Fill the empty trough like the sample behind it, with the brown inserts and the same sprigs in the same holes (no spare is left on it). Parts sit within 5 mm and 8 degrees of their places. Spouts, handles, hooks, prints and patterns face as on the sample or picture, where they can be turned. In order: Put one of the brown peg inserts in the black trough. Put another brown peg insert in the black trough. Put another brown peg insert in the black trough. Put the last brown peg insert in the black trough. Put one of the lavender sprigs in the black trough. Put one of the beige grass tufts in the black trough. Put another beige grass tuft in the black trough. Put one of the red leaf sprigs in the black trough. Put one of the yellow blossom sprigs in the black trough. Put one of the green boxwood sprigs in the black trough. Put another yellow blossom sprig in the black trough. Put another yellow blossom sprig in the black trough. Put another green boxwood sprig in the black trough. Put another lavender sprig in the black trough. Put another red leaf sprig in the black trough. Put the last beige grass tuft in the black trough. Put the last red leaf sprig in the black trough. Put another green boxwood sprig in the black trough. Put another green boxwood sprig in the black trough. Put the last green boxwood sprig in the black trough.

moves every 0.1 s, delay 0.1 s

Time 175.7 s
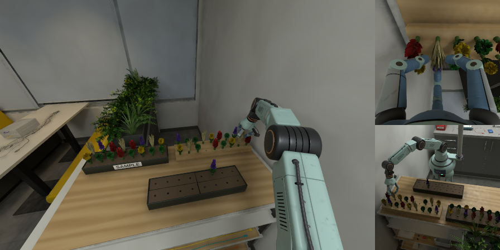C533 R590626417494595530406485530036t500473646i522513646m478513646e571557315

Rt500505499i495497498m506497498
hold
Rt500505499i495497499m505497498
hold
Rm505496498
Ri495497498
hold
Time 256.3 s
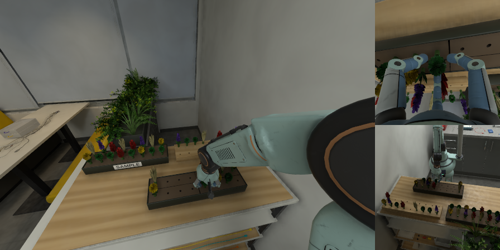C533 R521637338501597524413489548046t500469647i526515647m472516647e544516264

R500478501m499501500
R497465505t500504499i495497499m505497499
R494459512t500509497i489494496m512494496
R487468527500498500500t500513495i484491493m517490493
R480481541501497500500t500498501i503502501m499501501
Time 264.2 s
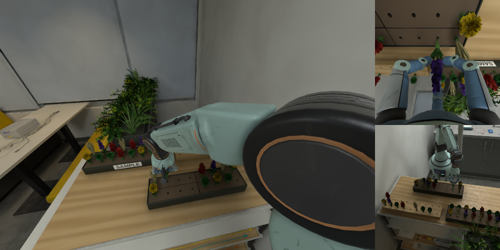C533 R473621344495595531406485531025t500479646i517510646m483510646e530521270

R499508502
R500507499
hold
hold
hold
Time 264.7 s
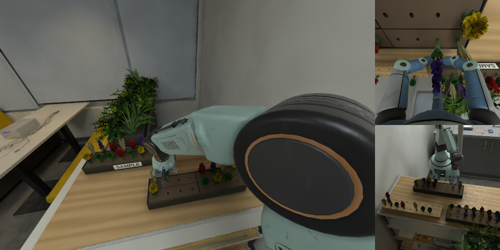C533 R473624345495595531406485531024t500479646i517510645m483510646e529522272

R500505500t500509496i490494495m510494495
R500510500t500511495i487492493m513492493
R500515500i487492493m514492493
R500517500
R500516500
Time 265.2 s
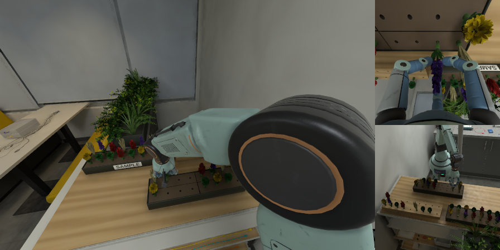C533 R473629345495595531406485531023t500480645i516510645m483510645e528522273

R500514500
R500509501
Rt500508497i490494496m510494496
R501503500t500503499i497498499m503498499
Rt500499500i501501500m499501500
Rt500497500i503502500m497502500
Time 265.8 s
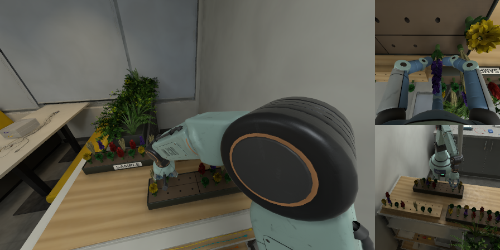C533 R473633345495595531406485531023t500480645i516510645m483510645e526524275

Rt500496500
Rt500498500
Rt500499500i501500500
hold
hold
R499490500
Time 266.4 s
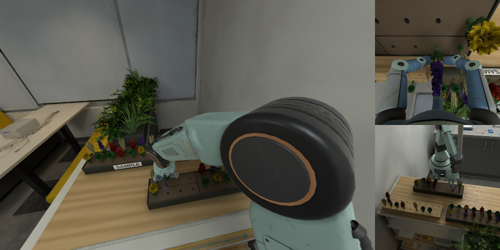C533 R473633345495595530406485531030t500476645i520512645m480512646e526524275

R499477500
R500463500
R503456502t500494501i505503501m494503501
R514464514t500493501i506503501m493504501
R528481528i506503501
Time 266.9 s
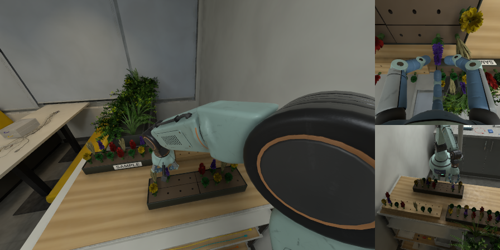C533 R474617346495595531406485531036t500473646i522513645m478513646e531520270

R536494537501500500500i504502501
R539500540t500498500m498501500
R540503539501500500500
R539503539501500500500
R539502539502500500500
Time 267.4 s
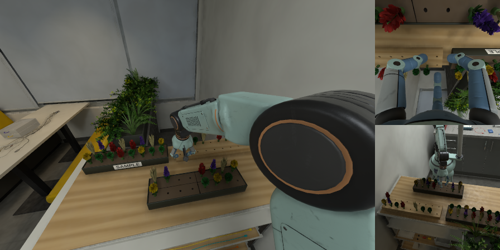C533 R494615366494595531406484530046t500468646i527516646m473516646e535521275

R540503539
R539503539
R539503539502500500500
R539503539
R539502539
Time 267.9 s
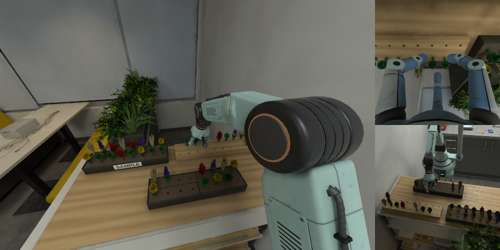C533 R516616388494594533406483530047t500468646i527516646m473516646e539527286

R539503539501500500500
R539503539502500500500
R539503539
R539502539502500500500
R539503539
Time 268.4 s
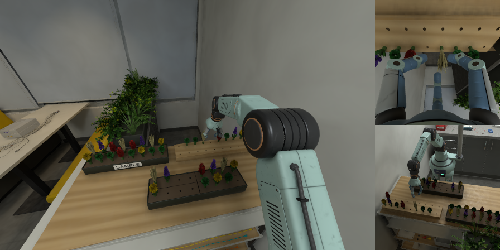C533 R537617410493594535406482529047t500468646i527516646m473516646e546538302

R539503538502500500500
R535504535
R529505530
R518509519
R508511509501500500500
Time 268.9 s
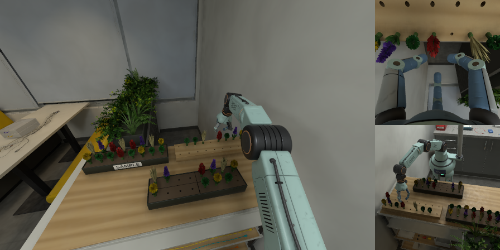C533 R556620428493593536406482529047t500468646i527516646m473516646e555559317

R502507503
R501502500501500500500
hold
R500499500
hold
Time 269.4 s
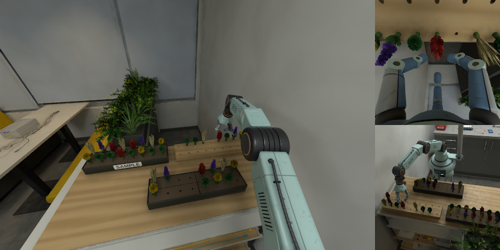C533 R557622429493593537406481529047t500468646i527516646m473516646e556562319

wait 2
R500509500
R501518500
R500525500
R500526500t500504500i497498500m504498500
R500522500
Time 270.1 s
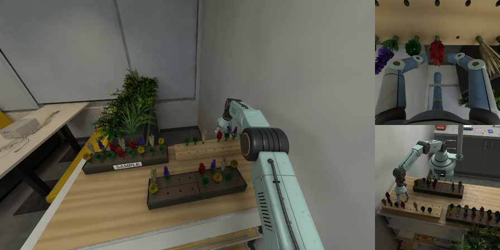C533 R557629429493593537406481529047t500468646i527516646m473516646e556563320

R500516500m503498500
R500508500t500502500i496498499m503498499
Rt500499500i500499500m500499500
Rt500502500i496497499m504497499
Rt500506498i492495497m508495497
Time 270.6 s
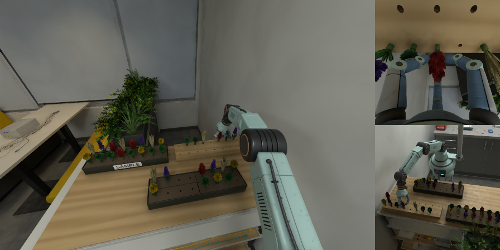C533 R557636429493593537406481529038t500472646i523514646m477513646e556564320

R500500500
Rt500506498
hold
hold
R500491500
R500482500
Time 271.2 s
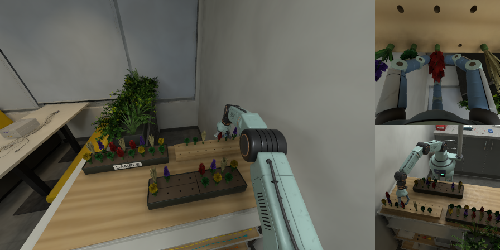C533 R557636429493593537406481529034t500474646i522512646m479512645e556564320

R500476500
R499474499
R495470495
R489469488
R478480475
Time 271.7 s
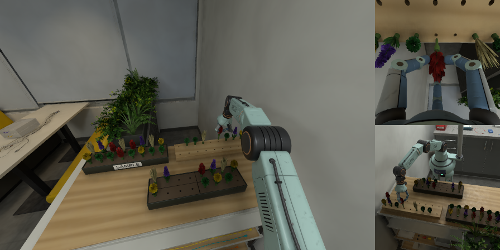C533 R555622428493593537406481529033t500474646i521512645m479512645e555560318

R469492464
R465497459
R464498459
R465499460
R465499460
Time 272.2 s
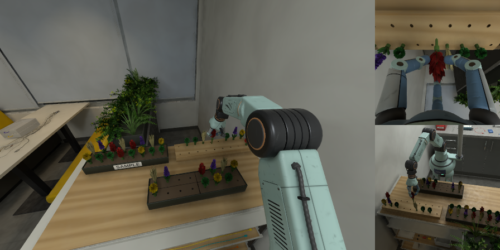C533 R538617408493592538406481529033t500474646i521512645m479512645e548539302

R465499460
R465499460
R465498460499501500500
R465498460
R465499460
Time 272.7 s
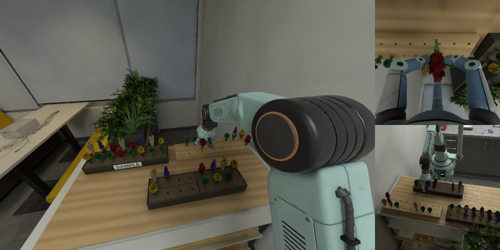C533 R519617386493592538406481530032t500474646i520511645m479512645e542526285

R466499460
R465498460499500500500
R465498460
R465499461499500500500
R466499461
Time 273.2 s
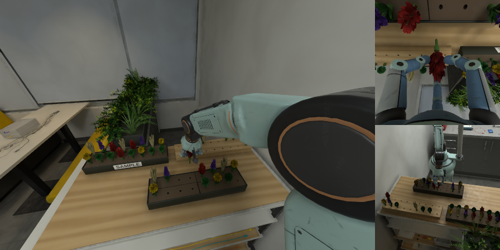C533 R500616364494593537406482530032t500475646i520511645m479512645e539519272

R470502466499500500500
R476506473
R486510485
R495512494
R499509499
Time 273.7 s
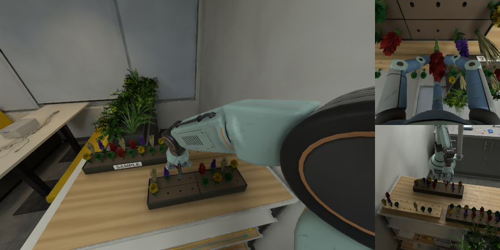C533 R488619349494593537406482530032t500475646i520511645m479512645e537517266

hold
hold
hold
hold
R501501494498500500500
R502502489497500501500
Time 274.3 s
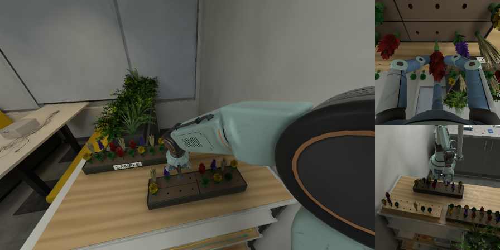C533 R488620349494593536406482530032t500475646i520511645m479512645e537518267

R501505492498500501500
R500507498
R499509503499500500500
R499509505
R500508503
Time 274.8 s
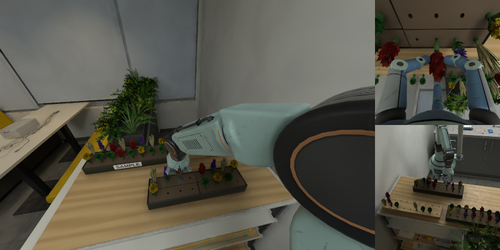C533 R488624347493594533407482531032t500475646i520511645m479512645e537518267

R500507500
R500506499
hold
hold
hold
R500505500t500508497i492495497m510494496
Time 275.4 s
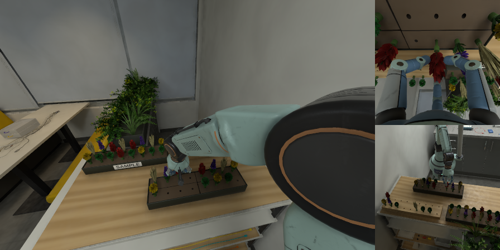C533 R488626347493594533407482531032t500475645i520511645m479512645e536519269

R500510500t500511496i488493495m513492494
R500514500
R500517500m513492494
R500516500i489493495m514492494
R500514500
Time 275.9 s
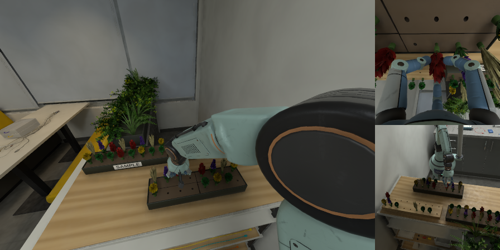C533 R488631347493594533407482531029t500477645i518511645m480511645e534520271

R500509500
Rt500507497i492495496m510494496
Rt500502499i497498499m503498499
Rt500499500i501501500m499500500
R500504500t500497500i503501500m498501500
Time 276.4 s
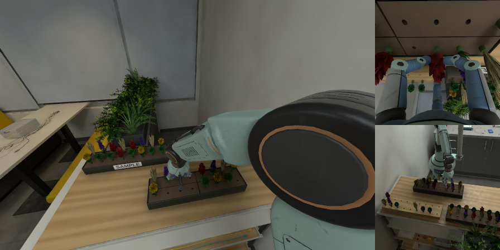C533 R488634347493594533407482531030t500476645i518511644m479511645e533521272

hold
hold
hold
hold
R500490500
R500478501i500501500m500500499
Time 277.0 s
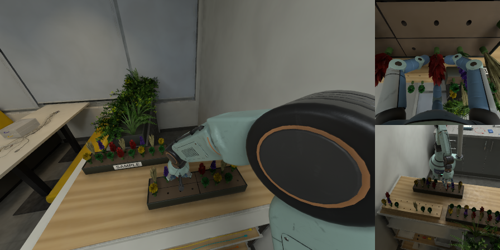C533 R488635347493594533407482531036t500473645i521512644m477513645e533521272

R502467505
R506461512t500499501i502501501m498501501
R515471527t500498501i503502501m497502501
R522487542t500497501i504502501m497502501
R525495549501500500500t500498501i503502501m498502501
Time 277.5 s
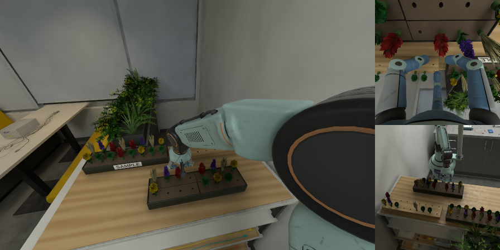C533 R491619353493594533407482531038t500472646i523513645m476513645e537519269

R526495549t500498501i502501501
R527494549502500500500
R526495548
R525495548
R525495548502499499500
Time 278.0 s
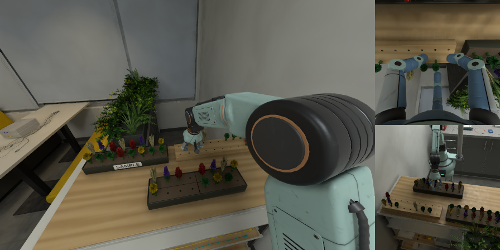C533 R505616380492594534406482530044t500470647i526515646m474515646e537525283

R525494549
R526494549
R526495549
R525496548502500500500
R522496544
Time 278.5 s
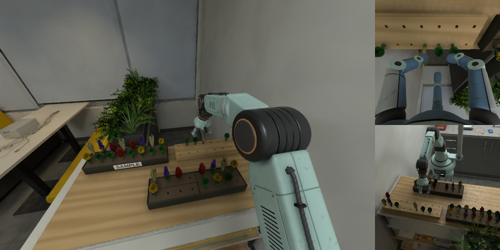C533 R519613407493593535406482529044t500470647i526515646m474515646e540538301

R519498537502500500500
R512505524
R505510511
R502506503
hold
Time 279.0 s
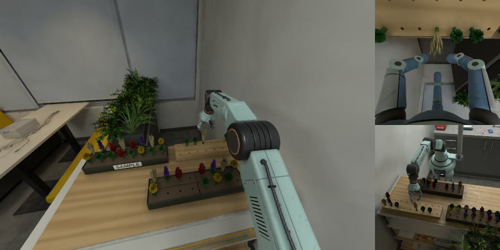C533 R527614423493593536406481529044t500470647i526515646m474515646e542554314

R500500500
hold
hold
hold
R500506500
R499514500
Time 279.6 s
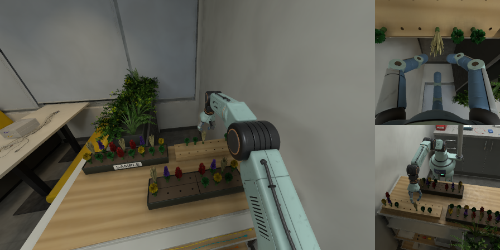C533 R527615423493593537406481529044t500470647i526515646m474515646e542553314

R499520500
R500522500t500504500i497498500m504498500
R500518500t500504499i496498499m504498499
R500512500t500504500i497498500m503498500
R500506500t500503499i497498499m503498499
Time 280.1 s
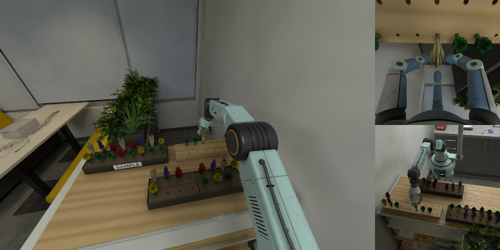C533 R527625423493593537406481529038t500473646i523513646m477513646e542555315

Rt500499501i501501501m499500501
Rt500503499i497498499m504498499
Rt500504501i498499501m503498501
Ri497498500m504498500
Rt500499501i497498501m499500501
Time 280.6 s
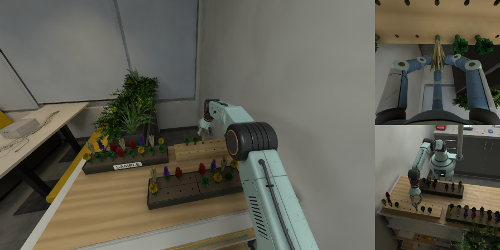C533 R527626423493593537406481529032t500476647i521512646m479512647e542555315

Rt500502498i498499499m503498498
Rt500506497i494497497m507495496
Ri496498498m507496497
Rm505497498
hold
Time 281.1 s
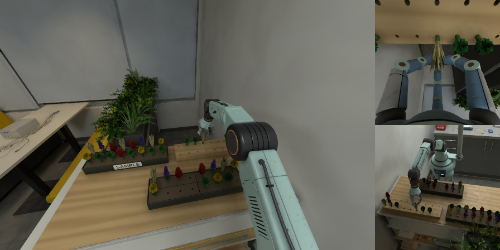C533 R527626423493593537406481529030t500477646i520512646m480512646e542555315

Ri496497498m505496498
Rt500504499
hold
R500496500
R500489500
R500481500
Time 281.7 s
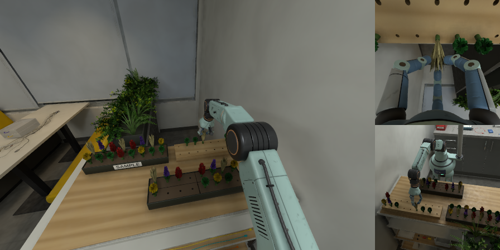C533 R527625423493593537406481529030t500477647i520511646m480512646e542555315

R500476500
R500477500
R500482500
R500490500
hold
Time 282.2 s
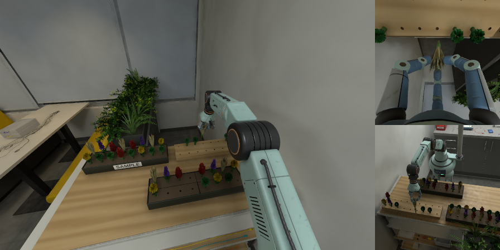C533 R527614423493593537406481529028t500477646i519511645m482511646e542553314

hold
hold
R499493497
R497487491499500500500
R491488476497500499500
R486493463496500498500
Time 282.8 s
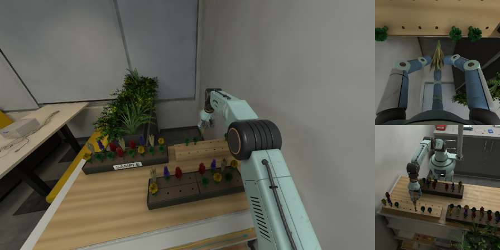C533 R527611422493593536406482529028t500477646i519511645m482511646e542551312

R483495455495500498500t500505498i496498499m503497499
R483496453494500498500t500506498m504496499
R482496454494501498500i495497498m505496498
R482496453494501498500i494496497m506495497
R482496453494500498500
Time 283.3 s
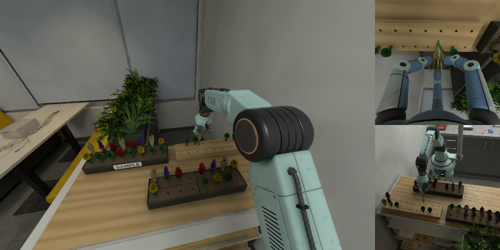C533 R518608398496596529406487531027t500478646i519511646m482511646e539534296

R483496453494500498500t500506498i495496498
R483497453494500499500
R483497454494500499500
R483496454494500498500
R482497455494500498500
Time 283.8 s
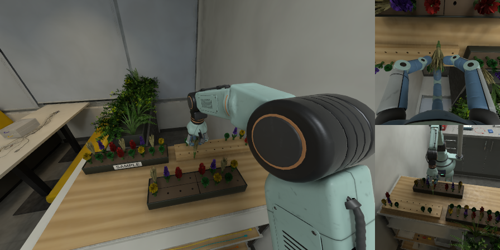C533 R509606372499598519405493532027t500478646i519511645m482510646e538524281

R485501461495501498500
R489506470495501499500
R493510483i496497499m504497499
R497511495t500505498i497497499m503497499
R500507500
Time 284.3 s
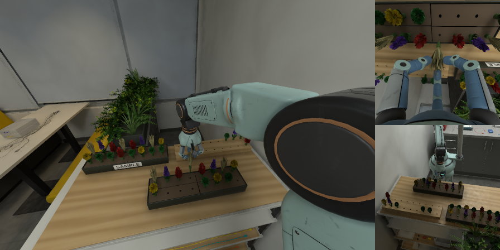C533 R502608354502599512406498533027t500478646i519511646m482510646e538520272

Rt500504498
R500500500
hold
hold
hold
R501501494
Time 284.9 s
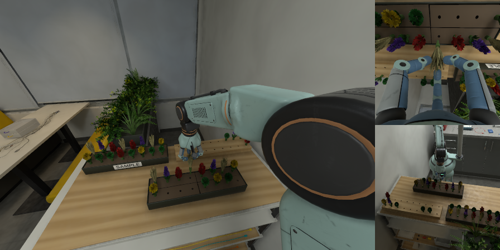C533 R502610353502599511406498533027t500478646i519511646m481511646e538520272

R501503489500500501500
R501505492
R500507497500500501500
R500509501
R500509502
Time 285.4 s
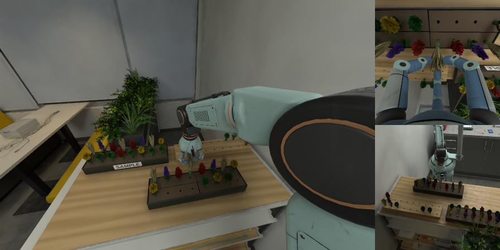C533 R502612350501599511406497533027t500478646i519511646m481511646e539519271

R500508501
R500507500
R500505500
hold
hold
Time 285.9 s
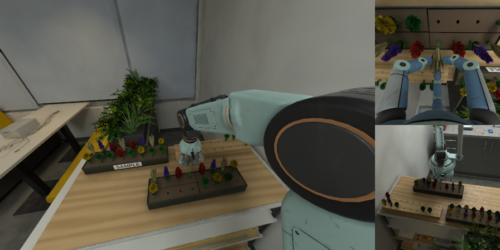C533 R502616351501599511406497533026t500479646i519510646m481511646e538520272

R500503500t500506498i494497497m506495497
R500505500t500510496i489494495m512492494
R500506500t500512495i487493493m514490492
R500507500i488493494
R500509500
R500511500
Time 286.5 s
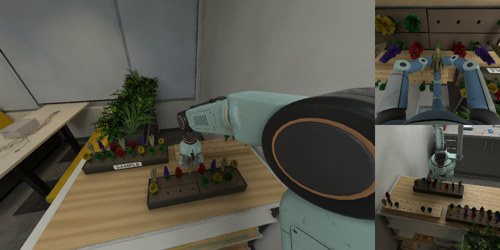C533 R502617351501599511406497533024t500479645i517509645m482510646e538520273

R500513500
R500513500
R500512500
R500510500
hold
